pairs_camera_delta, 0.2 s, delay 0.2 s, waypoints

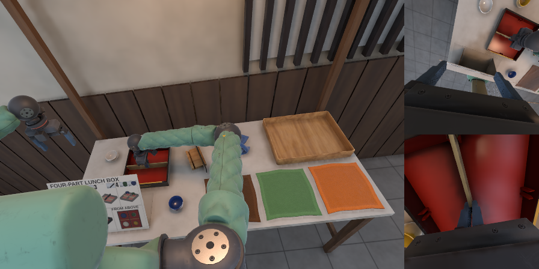R -324 181 1290, 10 67 74, 4 74 -67, 5. L -605 45 922, 11 67 74, 98 -19 3, 110. Base. Camera 1878, -10 -66 -74

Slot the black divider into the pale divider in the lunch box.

R: position x=+0 y=+2 z=+2 rotation rx=+0.3 ry=-0.2 rz=-0.4 grip=+21 | L: position x=+0 y=+0 z=-1 rotation rx=+0.1 ry=-0.1 rz=+0.0 | base forward=+0 left=+0 turn_left=+0.0
